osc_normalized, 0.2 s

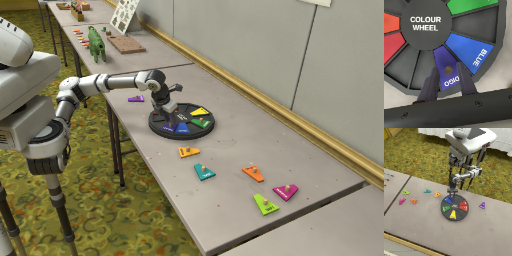R 574 384 59, 21 30 -93, 81 -58 0, 31. Base. Camera 766 -713 715, -8 85 -53, 99 11 4

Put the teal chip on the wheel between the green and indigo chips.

[0.041, -0.061, 0.087, -0.002, 0.006, -0.059, 0.43, 0.000, 0.000, 0.000]
